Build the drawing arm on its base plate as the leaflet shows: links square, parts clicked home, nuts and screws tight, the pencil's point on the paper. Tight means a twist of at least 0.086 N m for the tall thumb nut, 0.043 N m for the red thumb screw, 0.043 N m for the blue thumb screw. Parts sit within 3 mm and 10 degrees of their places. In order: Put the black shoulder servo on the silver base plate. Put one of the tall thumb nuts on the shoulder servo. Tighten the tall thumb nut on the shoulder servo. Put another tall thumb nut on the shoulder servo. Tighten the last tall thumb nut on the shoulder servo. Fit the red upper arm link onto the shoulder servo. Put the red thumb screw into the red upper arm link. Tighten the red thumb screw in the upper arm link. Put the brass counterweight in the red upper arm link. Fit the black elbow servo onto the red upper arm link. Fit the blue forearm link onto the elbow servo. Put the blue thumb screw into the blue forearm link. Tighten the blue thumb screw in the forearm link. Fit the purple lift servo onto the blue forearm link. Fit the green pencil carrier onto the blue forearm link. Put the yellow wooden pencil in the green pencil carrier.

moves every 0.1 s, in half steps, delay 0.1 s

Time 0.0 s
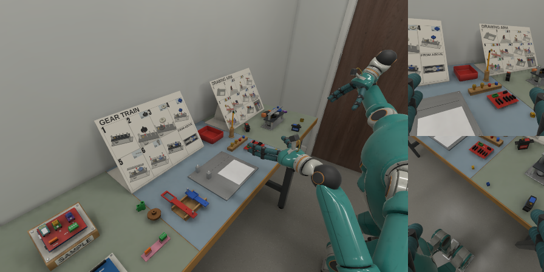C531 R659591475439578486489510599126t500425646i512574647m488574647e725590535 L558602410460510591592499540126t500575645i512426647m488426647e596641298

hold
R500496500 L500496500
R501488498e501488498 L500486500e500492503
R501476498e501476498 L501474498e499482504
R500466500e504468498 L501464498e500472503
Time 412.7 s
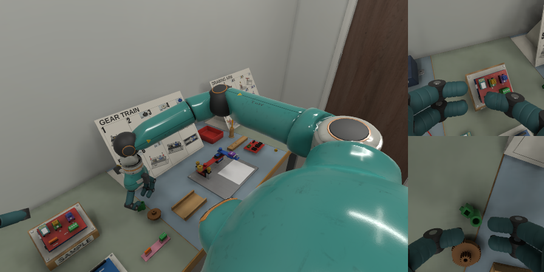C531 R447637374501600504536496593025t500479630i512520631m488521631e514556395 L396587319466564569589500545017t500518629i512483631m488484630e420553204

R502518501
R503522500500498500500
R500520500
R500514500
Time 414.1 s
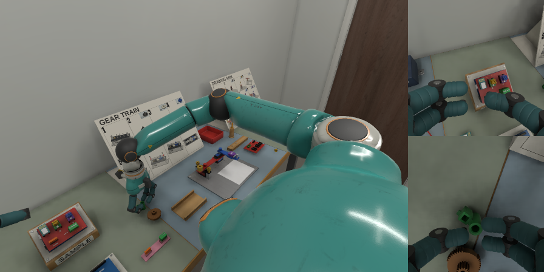C531 R448642374501600504534496594011t500484630i512513631m488512631e514559395 L396587319466564569589500545017t500518629i512483631m488484630e420553204

Rt500499499i500499499m500494499
Rt500501499i500498498m500499499
Rt500504497i500495497m500498498
Rt500507496i500494497m500497497
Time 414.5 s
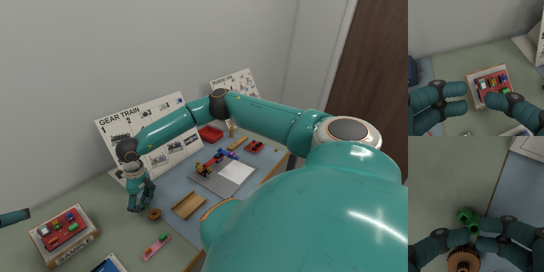C531 R448642374501600504535496594007t500485630i512511631m488506631e514559395 L396588319466564568589500545017t500518629i512483631m488484630e420553204

Rt500508495i500493496m500496497
Rt500508496i500491496m500496498
hold
Ri500490495
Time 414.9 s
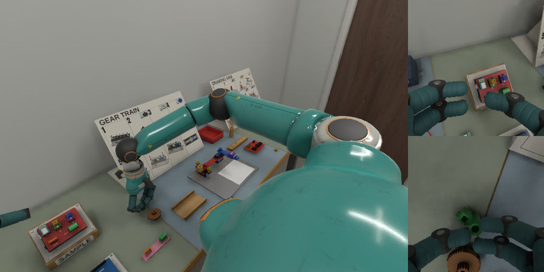C531 R448642374501600504534496594004t500486629i512512631m488503628e514559395 L396587319466564569589500545017t500518629i512483631m488484630e420553204

Rt500508496i500489495m500499500
hold
R500486500499506502500
R500464500496514502500
R500438500495528503500
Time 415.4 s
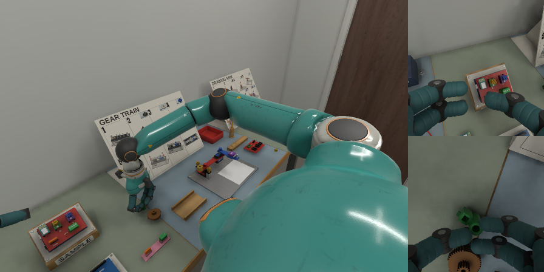C531 R448641374501600503536497593003t500487630i512512632m488502627e514558395 L396588319466564568589500545017t500518629i512483631m488484630e420553204

R502420501493544505500
R504408501492554506500
R508404499492558506500
R520404499493560508500
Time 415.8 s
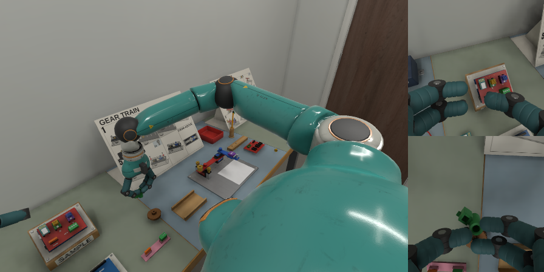C531 R448624374498600499562502578002t500487630i512512632m488501627e518549398 L396587319466564569589500545017t500518629i512483631m488484630e420553204

R537410497492560509500e555438522
R559432496494560510500
R582462494495560509500i500488493m500499500
R589492492495556509500
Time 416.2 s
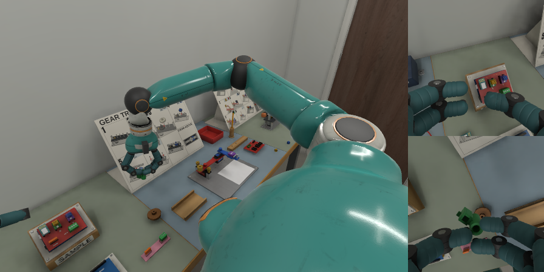C531 R456605373489599497590511543002t500487630i512512632m488501627e531536403 L396587319466564569589500545017t500518629i512483631m488484630e420553204

R583512493498550509500
R569522494499542507500
R552522495499534504500
R532516496497524503500
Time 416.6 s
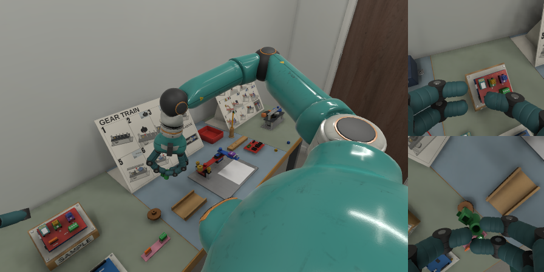C531 R474606372482598501598518506002t500487630i512512632m488501627e547533409 L396588319466564569589500545017t500518629i512483631m488484630e420553204

R514508499
hold
hold
hold
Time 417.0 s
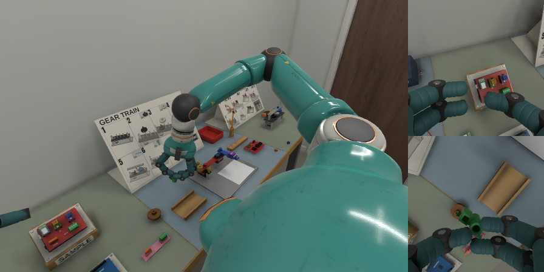C531 R478608372481598502598519495002t500487630i512512632m488501627e551534410 L396587319466564569589500545017t500518629i512483631m488484630e420553204

hold
B500499500
B500496500
B500492500
B499487500
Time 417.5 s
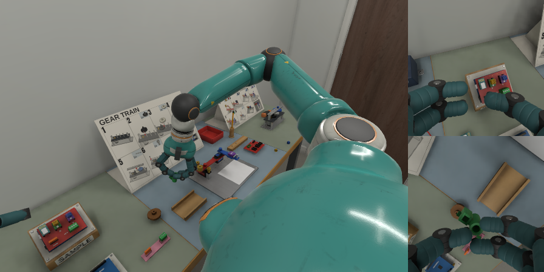C531 R478608372481598502598519496002t500487630i512512632m488501627e551534410 L397588319466564569589500545017t500518629i512483631m488484630e420553205

B499483500
B499479500
Rt500507496i500487492 B499476500
B499473500
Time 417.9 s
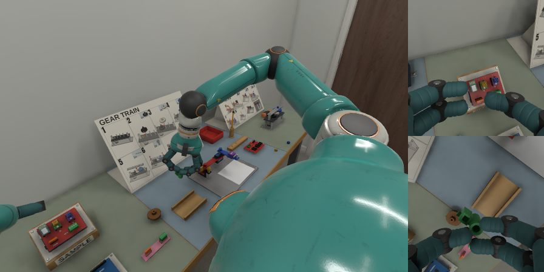C531 R484608378481598502598519496002t500487630i512512632m488501627e558534417 L403587325466564569589500545017t500518629i512483631m488484630e427553212

B499470500
B499468500
B499466500
B499464500
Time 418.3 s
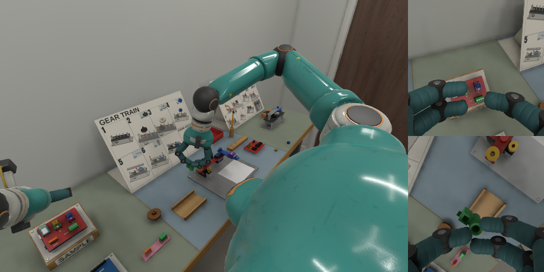C531 R493608388481598502598519496002t500487630i512512632m488501627e567534428 L412587335466564569589500545017t500518629i512483631m488484630e437553222

B498463500
B498462500
B499463500
B499463500
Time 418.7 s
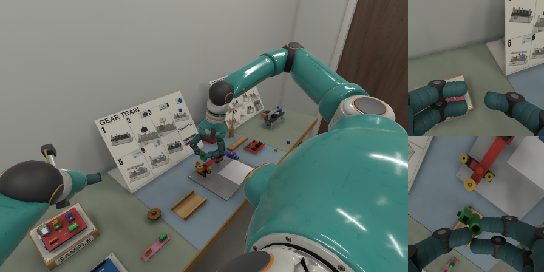C531 R503608398481598502598519496002t500487630i512512632m488501627e576534437 L422588346466564569589500545017t500518629i512483631m488484630e445553231

B499464500
B498466500
B498468500
B499471500
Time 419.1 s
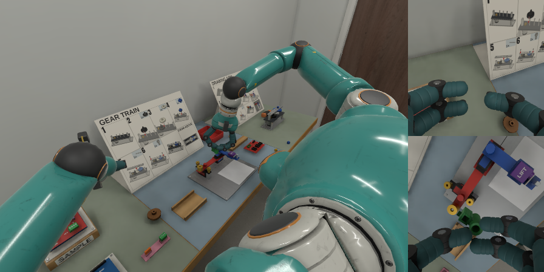C531 R515608411481598502598519496002t500487630i512512632m488501627e589534451 L434587359466564568589500545017t500518629i512483631m488484630e459553245

B499474500
R497500500 B499477499
B499480499
B500484500
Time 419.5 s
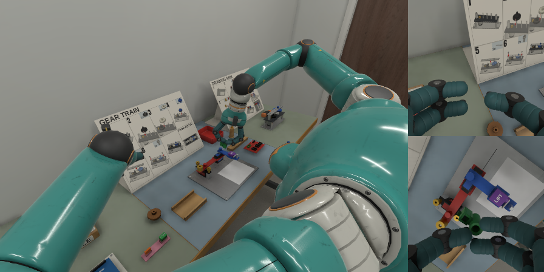C531 R523608420481598502598519495002t500487630i512512632m488501627e597534458 L442588367466564569590500545017t500518629i512483631m488484630e466553253

B500488501
B500492500
Rt500506497
hold
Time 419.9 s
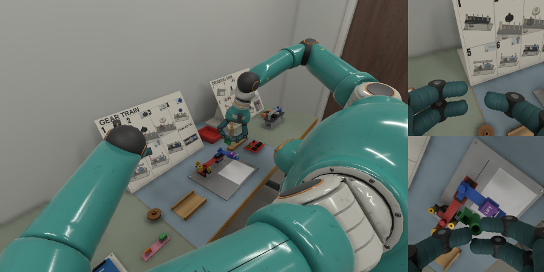C531 R526608423481598502598519495002t500487630i512512632m488501627e599534461 L445587370466564568589500545017t500518629i512483631m488484630e468553255

hold
hold
hold
R514502491499500489500
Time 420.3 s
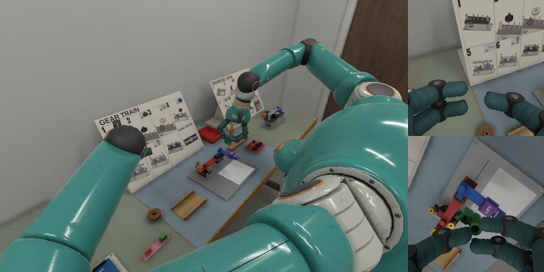C531 R526608423481598502598519495002t500487630i512512632m488501627e599534461 L445588370466564569589500545017t500518629i512483631m488484630e468553255

R527506478498500477500
R533510471498500469500
R535514472498500469500
R527520478497500476500
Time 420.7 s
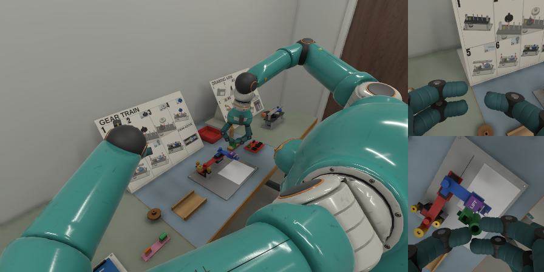C531 R531609419495600501600505495002t500487630i512511632m488501627e594533460 L445587370466564569589500545017t500518629i512483631m488484630e468553255

R517522486498500485500
R508516494
hold
hold
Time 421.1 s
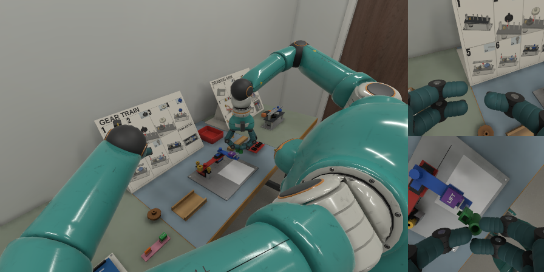C531 R536613416508600500600492496002t500487630i512511632m488501627e590535459 L445588370466564569589500545017t500518629i512483631m488484630e468553256

hold
R502510501505498507500
R503518500508494515500
R503514500
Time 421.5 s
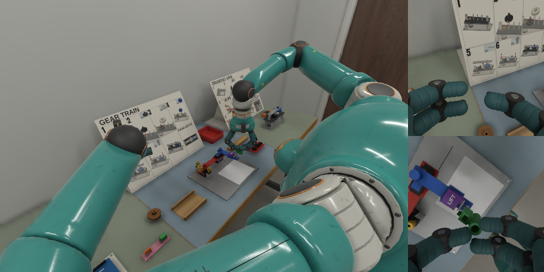C531 R536615416502600503600498498002t500487630i512511632m488501627e591536459 L445588370466564569590500545017t500518629i512483631m488484630e468553256

hold
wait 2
R498500499
R498500499499500502500
R498502499
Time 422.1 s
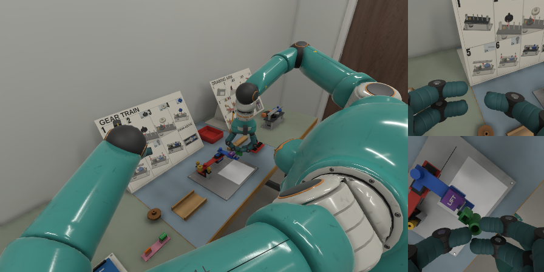C531 R536616416501600503600499498002t500487630i512511632m488501627e591536459 L445587370466564569589500545017t500518629i512483631m488484630e468553256

hold
R500502500
R500504500
R500506500
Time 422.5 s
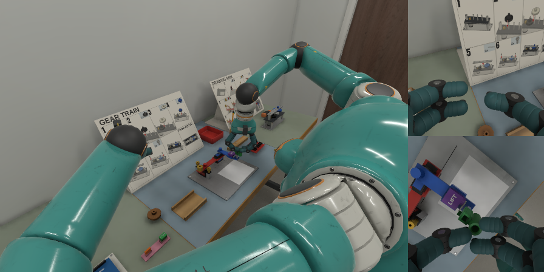C531 R536616416500600503600500498002t500487630i512511632m488501627e591536460 L445587370466564569589500545017t500518629i512483631m488484630e468553255

R500506500
R500506500
R500500500
hold
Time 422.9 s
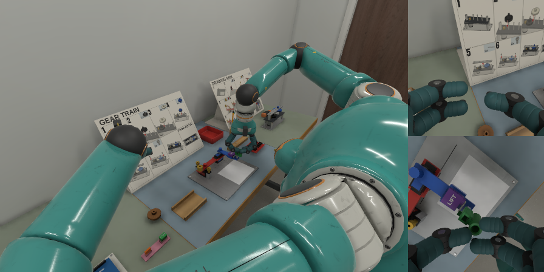C531 R536617416500600503600500498002t500487630i512511632m488501627e591537460 L445587370466564569590500545017t500518629i512483631m488484630e468553255

hold
hold
hold
hold
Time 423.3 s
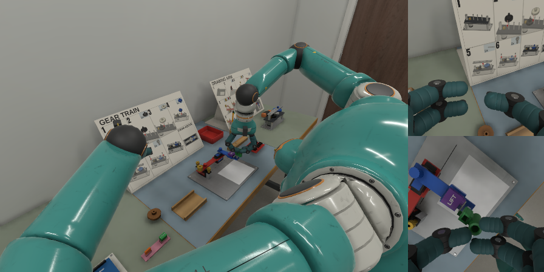C531 R536617416500600503600500498002t500487631i512511632m488501627e591537460 L445587370466564569590500545017t500518629i512483631m488484630e468553256

R500500500500498500500
hold
R502500501499498502500
R502502501
R500504500500498500500
